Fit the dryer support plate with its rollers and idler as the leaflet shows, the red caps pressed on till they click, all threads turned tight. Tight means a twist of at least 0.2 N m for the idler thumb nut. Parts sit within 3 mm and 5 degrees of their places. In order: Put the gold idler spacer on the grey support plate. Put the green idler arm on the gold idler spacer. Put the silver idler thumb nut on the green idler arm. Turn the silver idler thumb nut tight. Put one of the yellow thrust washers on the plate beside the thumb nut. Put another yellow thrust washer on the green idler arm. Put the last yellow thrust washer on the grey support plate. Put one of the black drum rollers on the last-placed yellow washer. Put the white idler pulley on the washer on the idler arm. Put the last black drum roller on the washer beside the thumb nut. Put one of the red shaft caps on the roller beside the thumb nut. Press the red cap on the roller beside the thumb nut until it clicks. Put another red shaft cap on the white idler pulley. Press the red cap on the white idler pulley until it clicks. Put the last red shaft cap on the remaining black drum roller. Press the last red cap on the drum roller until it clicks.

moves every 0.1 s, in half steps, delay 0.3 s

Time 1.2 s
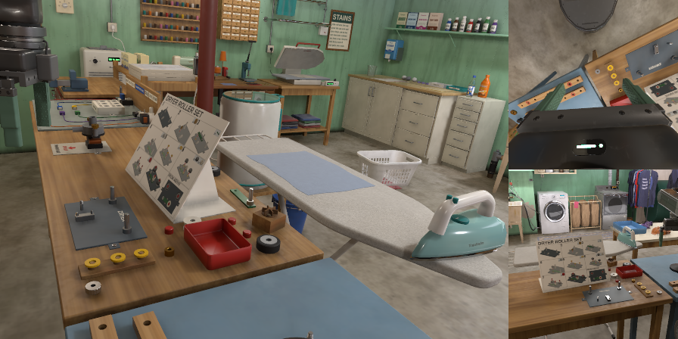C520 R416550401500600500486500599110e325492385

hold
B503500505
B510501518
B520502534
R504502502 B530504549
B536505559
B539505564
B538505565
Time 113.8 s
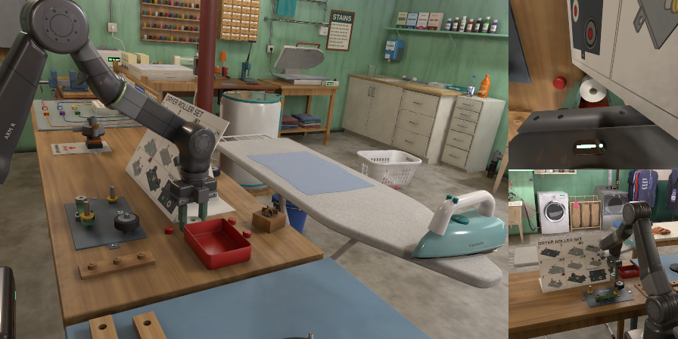C520 R471627477500600500576500565045e407509447

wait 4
R497478500
R497454500
R497428497
R500410497
R499400499
R497400500
R490402498
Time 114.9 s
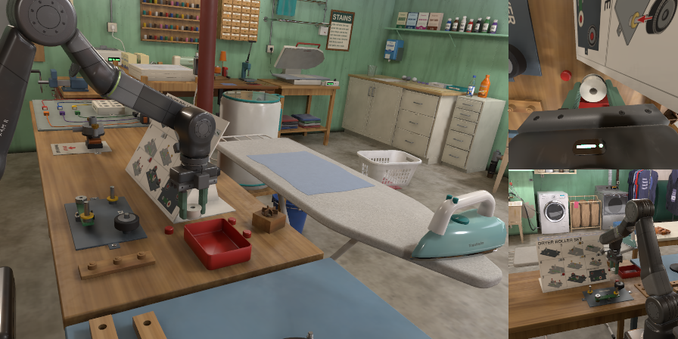C520 R471613477500600500576500565045e401505442

R476410494
R444438488
R416470484
R400494482
R399506480
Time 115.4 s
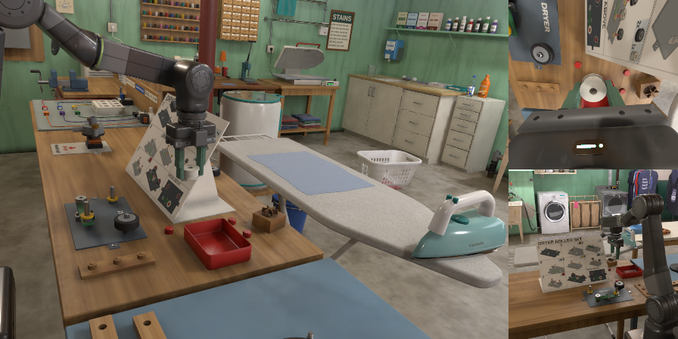C520 R465589476500600500576500565045e389498433

R400510482
R400510482
R400510482
R402512480
R406516482
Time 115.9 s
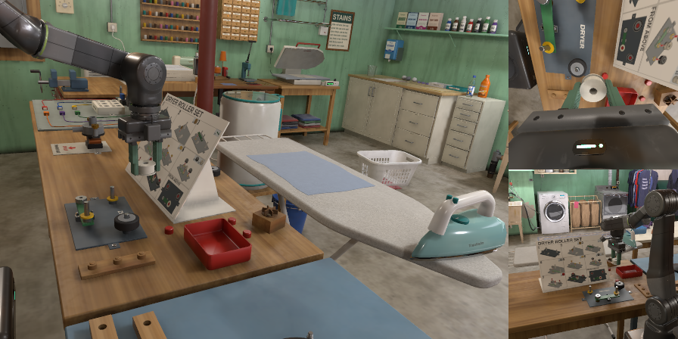C520 R437590471501600500576500565045e370493420

R413522484
R431528486
R450530489
R471528494501500501500
R487524498
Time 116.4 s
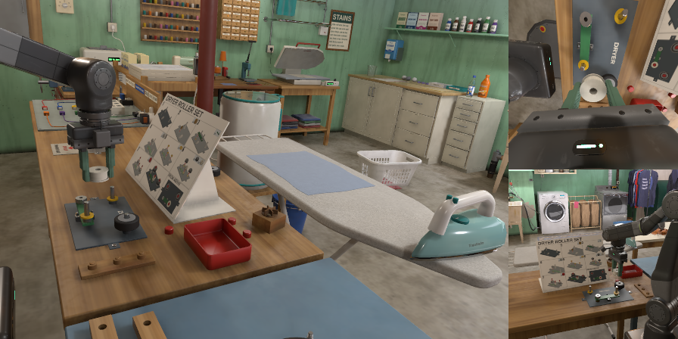C520 R413596466501600500576500565045e359492406

R494514500
hold
hold
hold
hold
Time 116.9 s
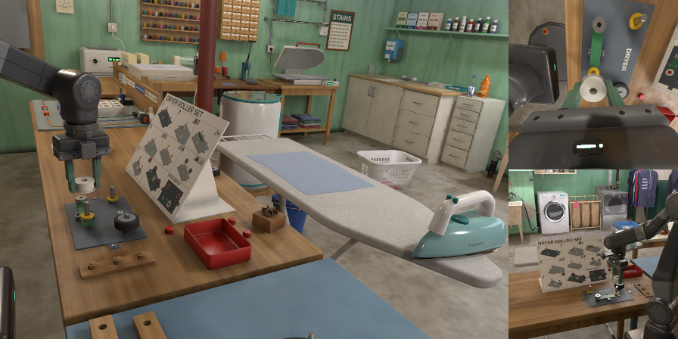C520 R409601465500600500576500565045e359492406

hold
R503500500
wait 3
R500514500
R501530501
R501534501
R500532500
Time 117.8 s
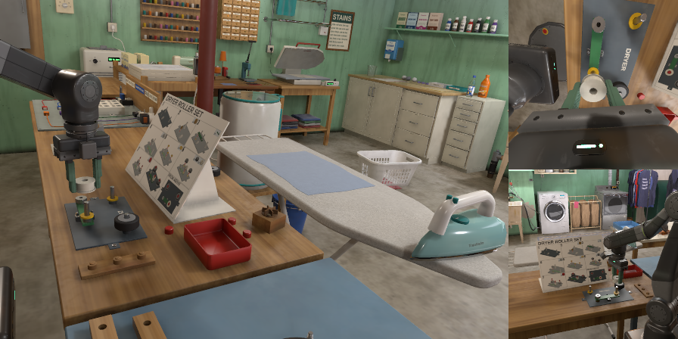C520 R409601465500600500576500565045e359492407

R500526500
R499522499
R499528499
R500536500
R500530500
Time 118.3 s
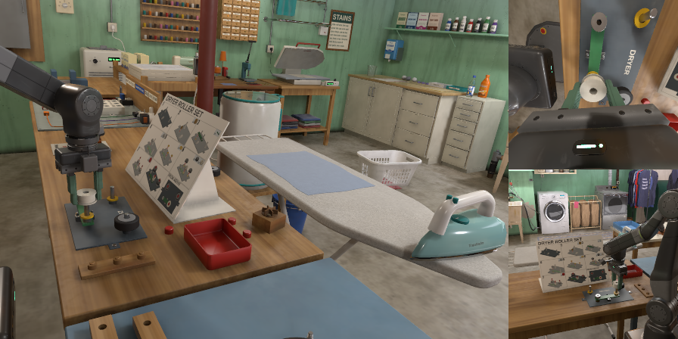C520 R409609465500600500576500565045e362492413

R500522500
hold
R500502500
hold
hold
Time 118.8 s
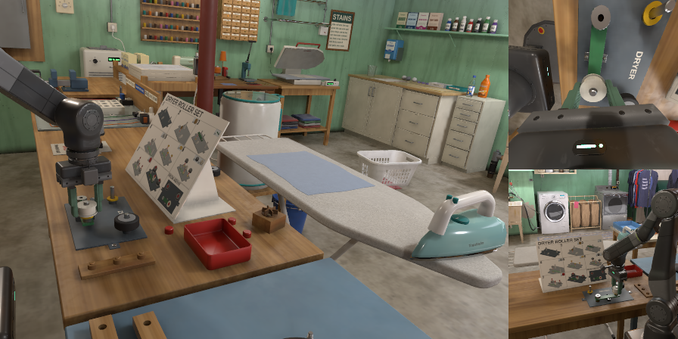C520 R409617465500600500576500565045e365492418

R500500500500500500512
hold
hold
hold
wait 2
R501478499
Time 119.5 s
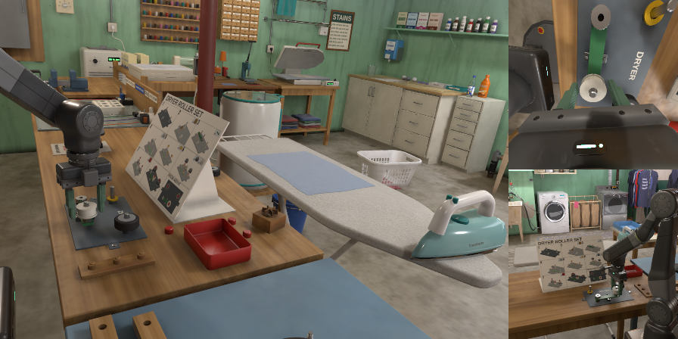C520 R409617466500600500576500565057e366492418

R501456499500498500500
R503442500503486503500
R506438500504472504519
R511456501507456507500
R515478502506444510500
R517490501505438512500
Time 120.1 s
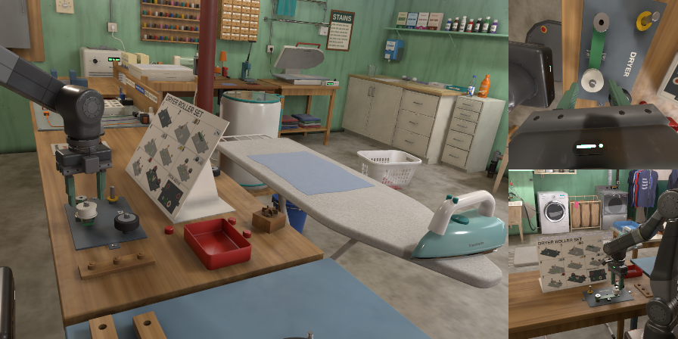C520 R410606466498600502569500573057e361492410

R516494499506438513500
R516496499505438514500
R516496499502438514500
R516496497501438513500
R514496495499438514500
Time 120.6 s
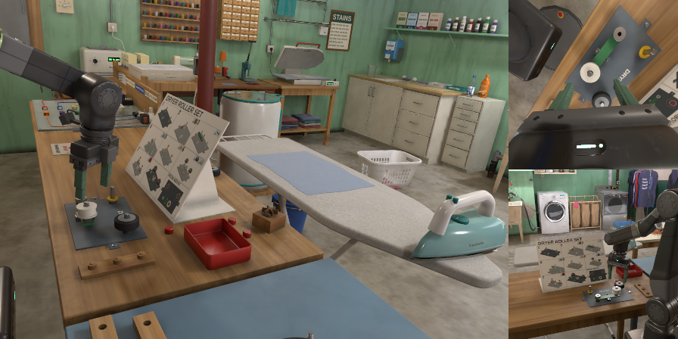C520 R414602466485599503518500598076e365492414

R514498495496438514500
R517498495495438512500
R519496494494438511500
R519496494494438511500
R517498492491440511500
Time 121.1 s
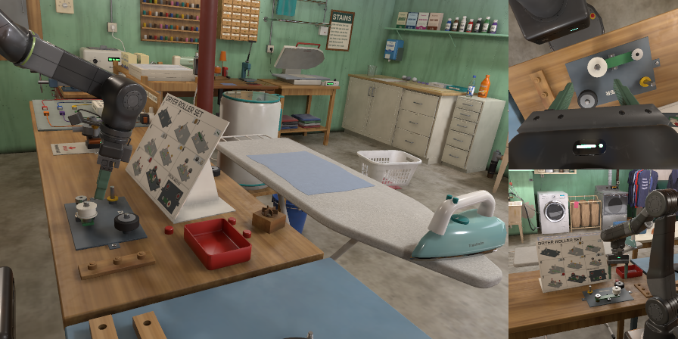C520 R419601465474596488460500591076e373493424

R519498494490440509500
R520498493488438508500
R523498493488438508500
R523500493487438506500
R523500493487438504500
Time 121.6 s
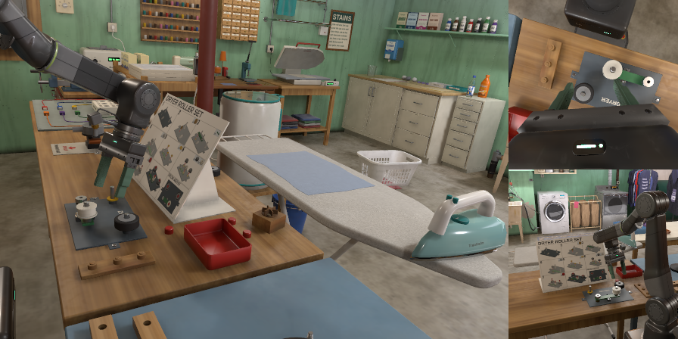C520 R424600463478591465415500553076e379496433

R524500494487440501500
R526500496486440499500
R526502496486440499500
R524504497487444498500
R521504500490452498500
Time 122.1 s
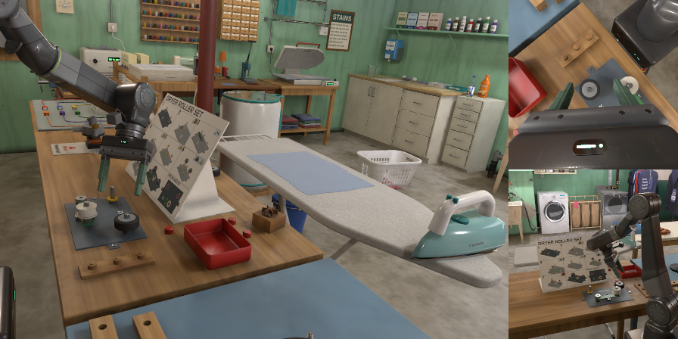C520 R431600462502585447400500497076e379497439

R517504498492462497500
R511504498495472497500
R507502499497482497500
R504500499499492499500
R501500499500498500500
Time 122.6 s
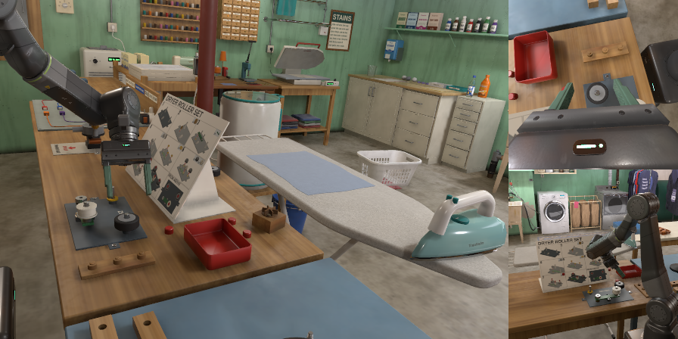C520 R437602462527579445410500456076e377497440

hold
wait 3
R499500496
hold
hold
hold
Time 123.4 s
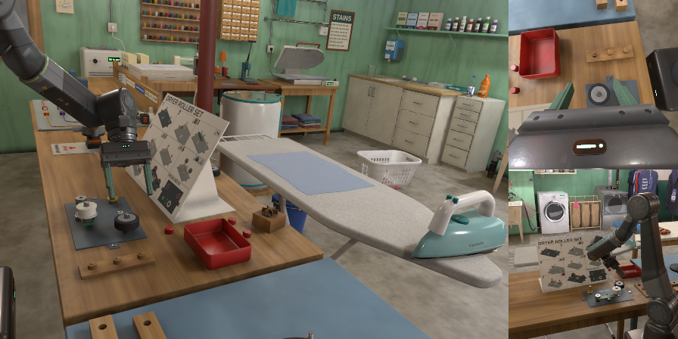C520 R437602462529579446412500453076e376497439

B500502500
B500507500
B499516500
B499524500
B499532500
B499539501
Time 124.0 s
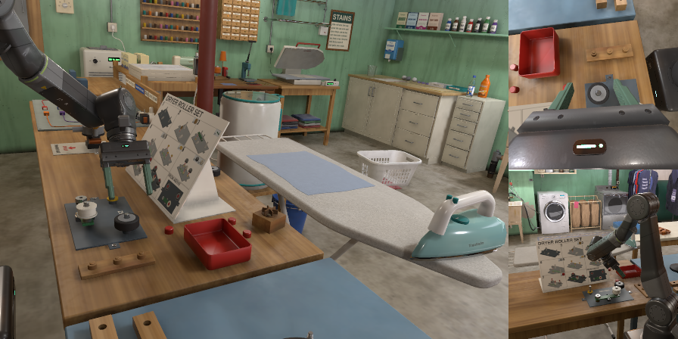C520 R436602464529579446412500453076e375497442

B499546501
B499552500
B498557500
B498561500
B498564500
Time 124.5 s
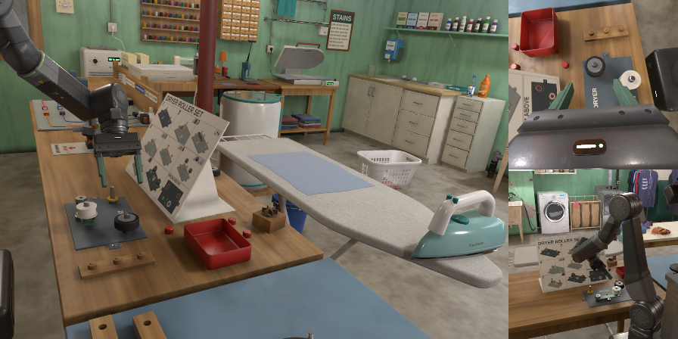C520 R424602484529579446412500452076e363497462

B499567501
B498569501
B498569500
B498568500
B499567501
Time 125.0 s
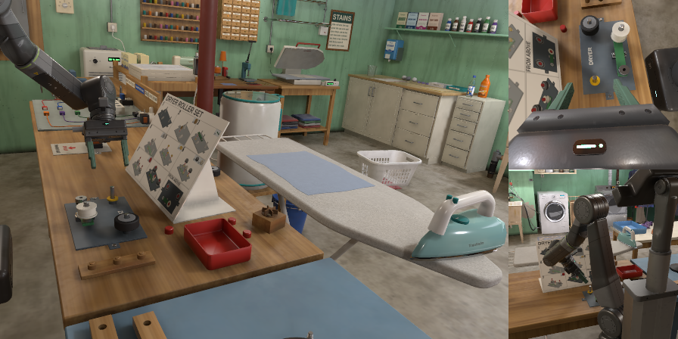C520 R405602516529579446412500452076e344497493

B499565501
B498562500
B498557500
B499552501
B499546501
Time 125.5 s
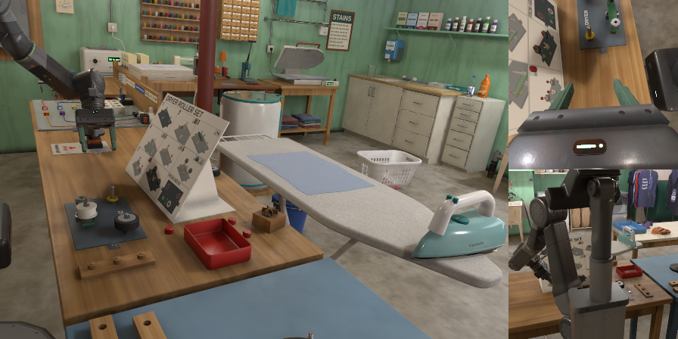C520 R386602548529579446412500452076e325497525

B499540500
B499532500
B499525500
B499517500
B500509500
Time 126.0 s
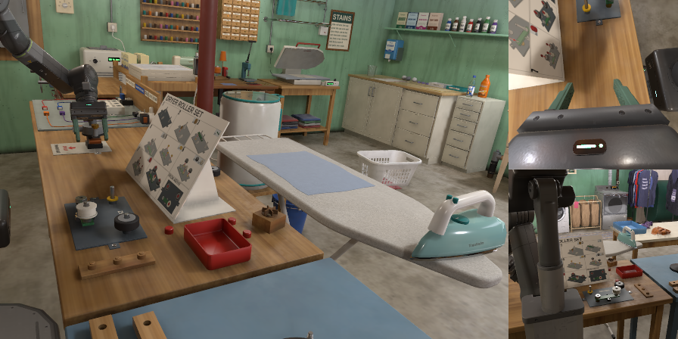C520 R373602569529579446412500452076e313497546

hold
hold
hold
hold
R519494510
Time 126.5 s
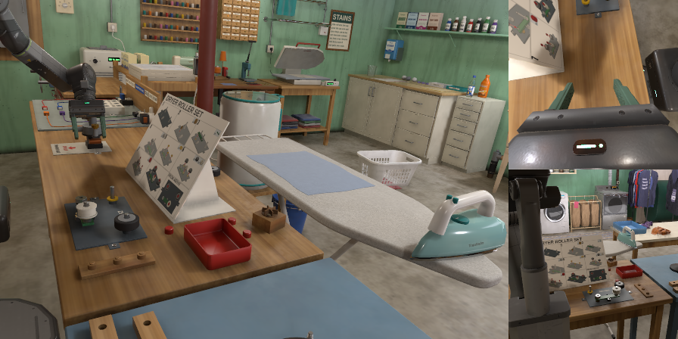C520 R371602572529579446412500452076e310497550

R541488522
R563482535
R578478546
R588476550
R592476552
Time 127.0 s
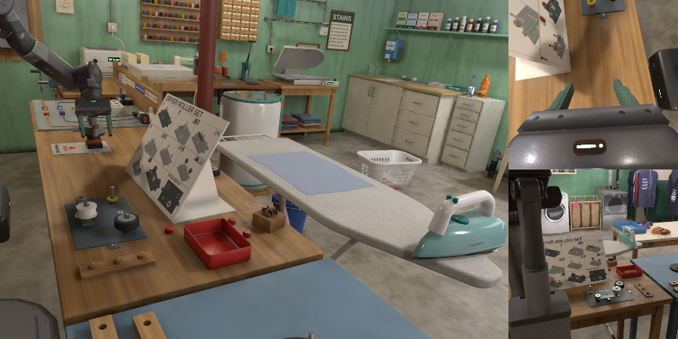C520 R379600577529579446412500452076e314499554

R592478552
R592480549
R592480546
R592482546
R595484544
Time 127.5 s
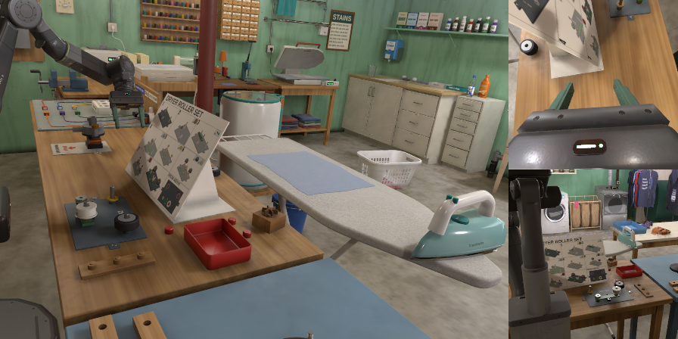C520 R405594592529579446412499452076e329508566

R598488538
R600490528
R603488516
R602488495
R599488473
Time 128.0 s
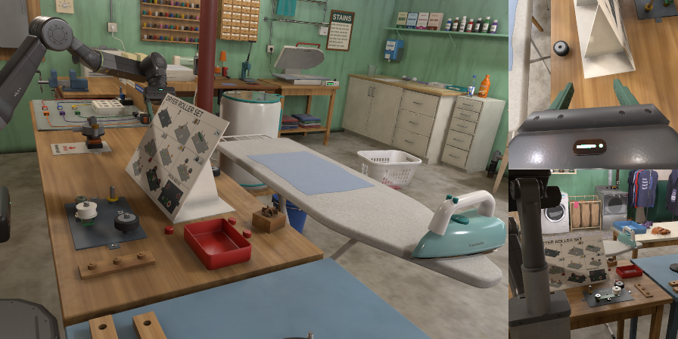C520 R432590604529579446412499452076e346525578

R592488450
R585488433
R575490422
R568496418
R561512419
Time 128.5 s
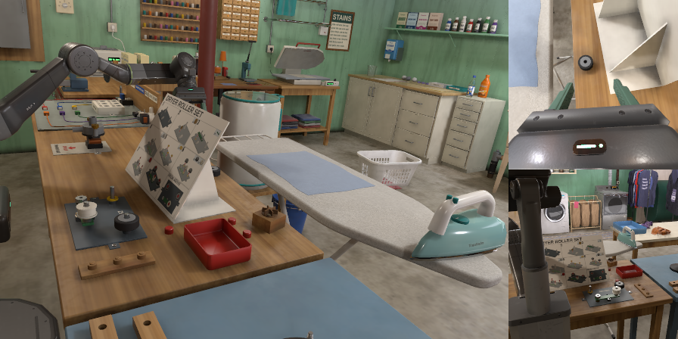C520 R459587595529579446412499452076e364541578

R555532427
R534562454
R511586482
R499584499
R497570500
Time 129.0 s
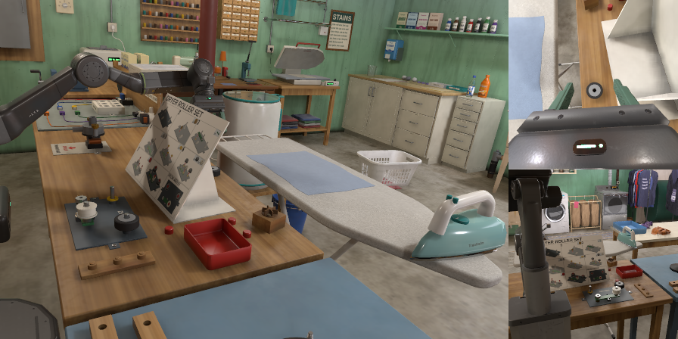C520 R475595576529579446412500452076e374546570

R497550500
R497530500
R497512500
R497502500
hold
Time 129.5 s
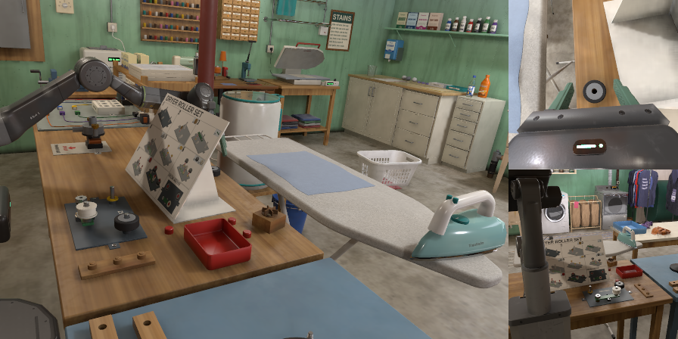C520 R475612576529579446412500452076e375549571

hold
hold
hold
R497498500
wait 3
R499512499
R499530499
R499544499
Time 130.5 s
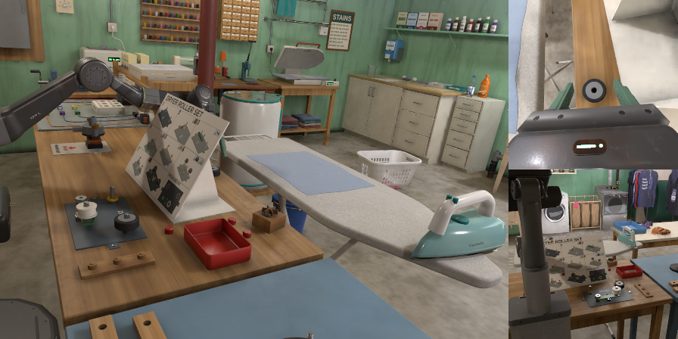C520 R475613576529579446412500452076e375549571

R499546499
R497538500
R497524500
R499510499
R499502499
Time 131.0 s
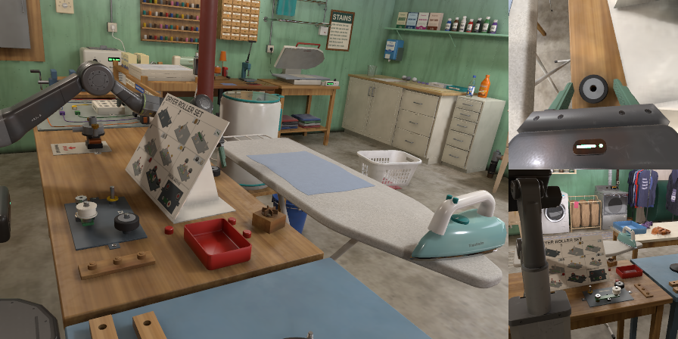C520 R475623576529579446412500452076e377552572

hold
R497498500500500500460
R499498499500500500460
R499498499500500500460
hold
R497500500500500500460
R497500500500500500490
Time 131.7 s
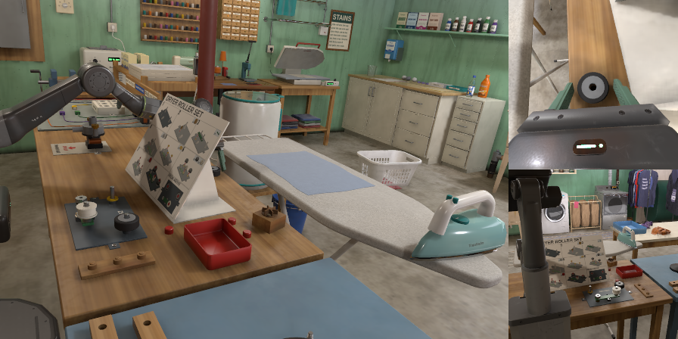C520 R475625576529579446412500452066e377553572

R499500499500500500490
R499500499500500500490
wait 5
R499476499
R499450499
R499418499
R499400499
R497392500
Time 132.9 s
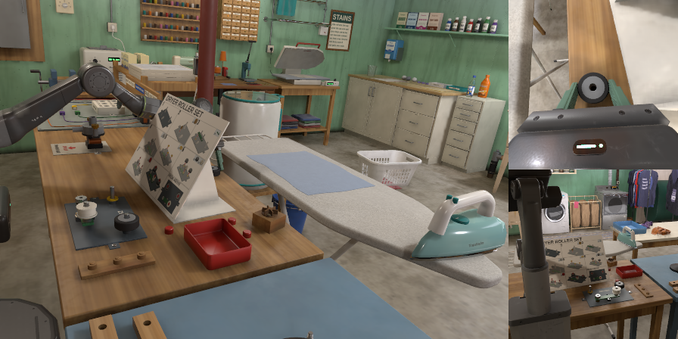C520 R475622576529579446412499452057e376551571

R494392503
R479408521
R462428545
R444458566
R432484577
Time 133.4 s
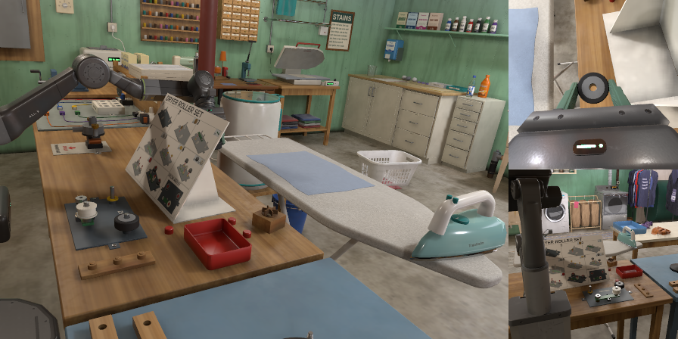C520 R474595577529579446412500452057e373545571

R425500578
R419506572
R412506560
R404506545
R398504521
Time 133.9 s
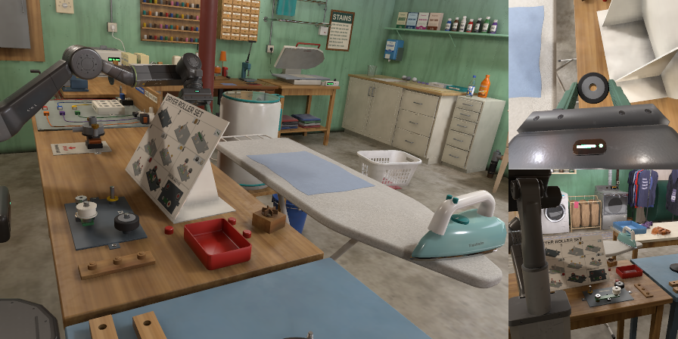C520 R457588596529579446412500452057e361538579

R394506498
R394506480
R396506467
R399504459
R402506453
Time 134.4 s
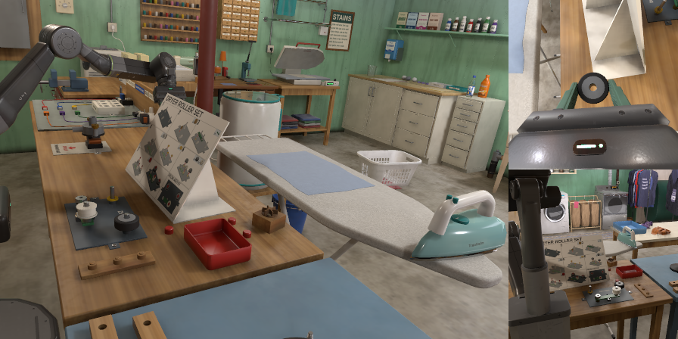C520 R429590603530579446412500452057e342520576

R405506445
R407506441
R410504438
R412506437
R414510437
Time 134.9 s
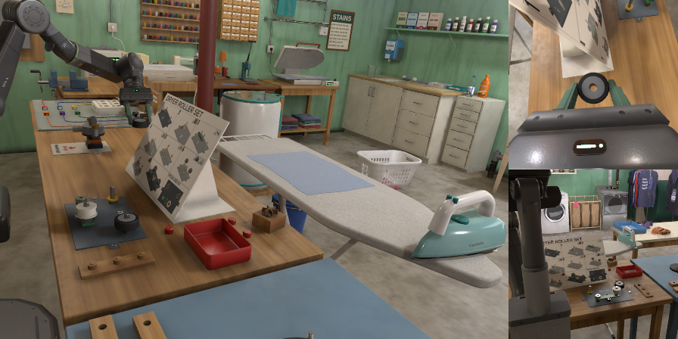C520 R402592591530579446412500452057e325505562

R420512440
R432518448
R447526459
R468526473
R482522486
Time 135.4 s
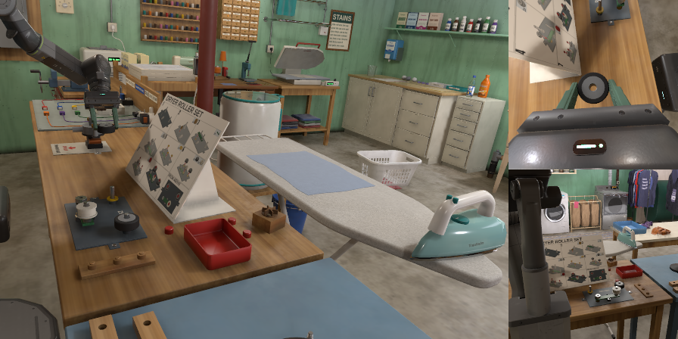C520 R379595574530579446412500452057e311497548

R493512495
R499502499
hold
hold
hold
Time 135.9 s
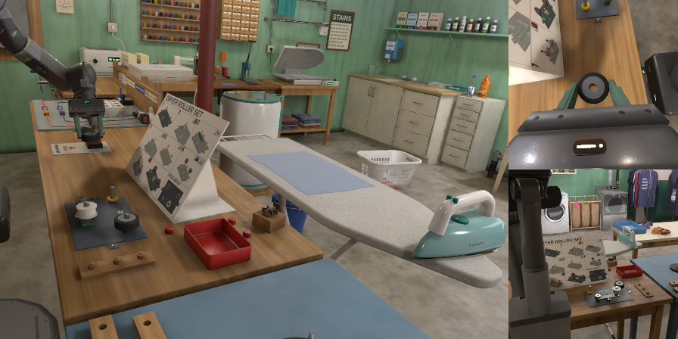C520 R372601569529579446412500452057e310496547

hold
R501500499
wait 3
B500497500
B500489500
B500478500
B501467500
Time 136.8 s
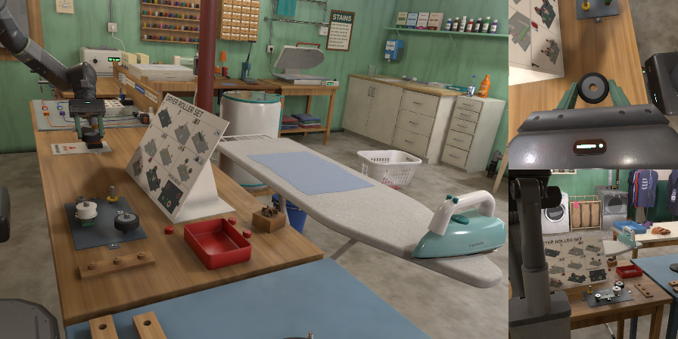C520 R373601569529579446412500452057e310496547

B501457499
B501449499
B501443500
B501438500
B501436499
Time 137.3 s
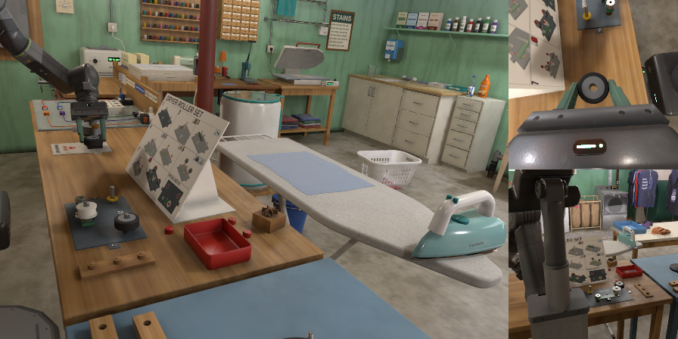C520 R381601554529579446412500452057e320496530

B501436499
R499500499 B501438499
B501442500
B501448500
B501456500
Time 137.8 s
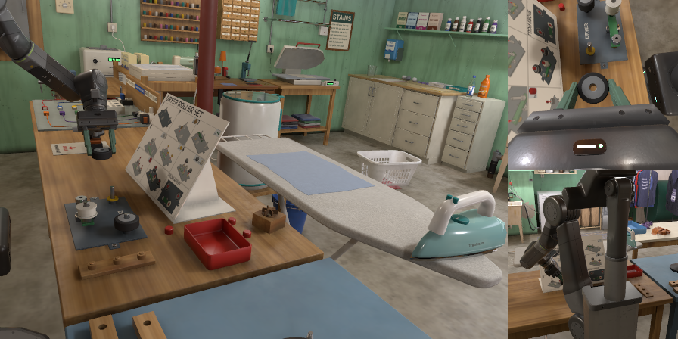C520 R399601524529579446412500452057e338496500

B500465499
B500475499
B500486500
hold
hold
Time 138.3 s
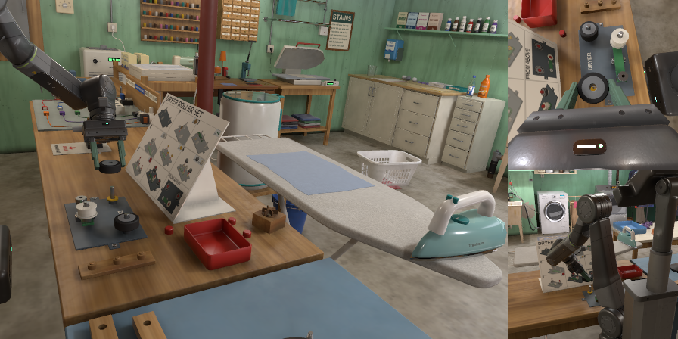C520 R412601502529579446412500453057e350496480

hold
hold
hold
R499516499
R500532500
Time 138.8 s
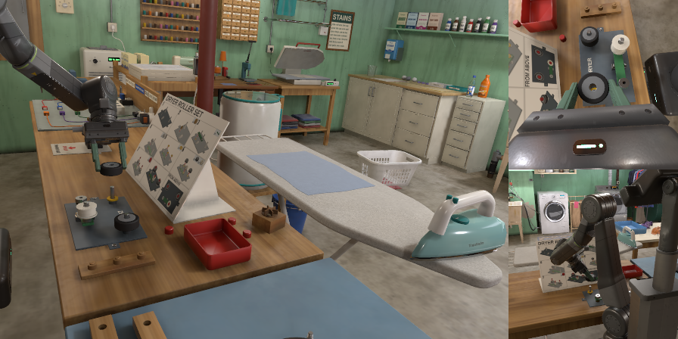C520 R412601501529579446412500452057e350496479

R500540500
R500540500
R500532500
R499524499
R499528499
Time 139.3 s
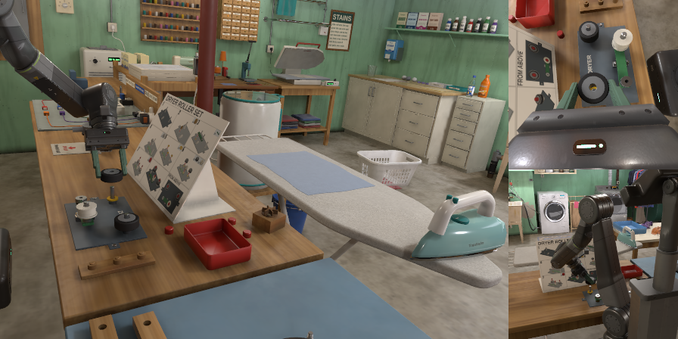C520 R413608501529579446412500453057e353498484

R500538497
R500534497
R500524497
R500512497
hold
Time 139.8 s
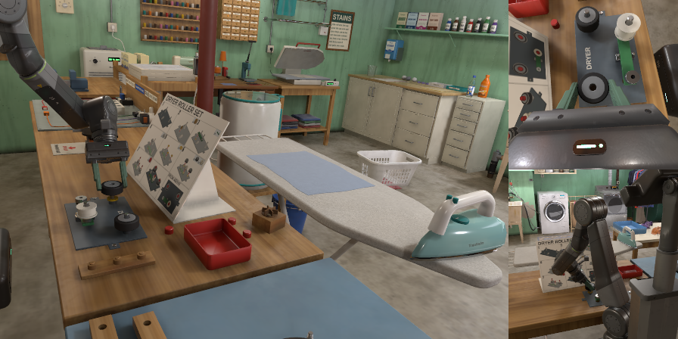C520 R412617501529579446412500452057e356501490

hold
hold
R500500497500500500512
hold
hold
hold
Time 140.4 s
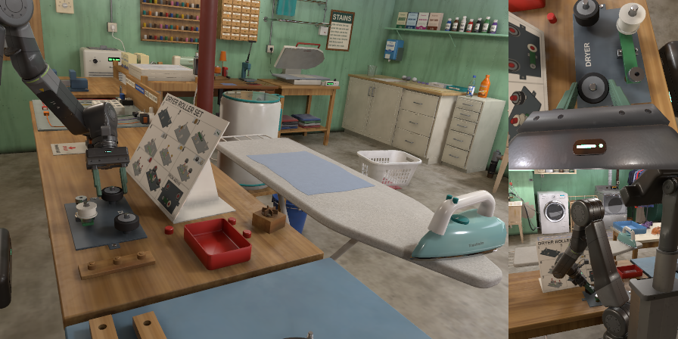C520 R412620501529579446412500452057e357502492

hold
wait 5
R497478500
R499452499
R500428497
R506414495503500500471
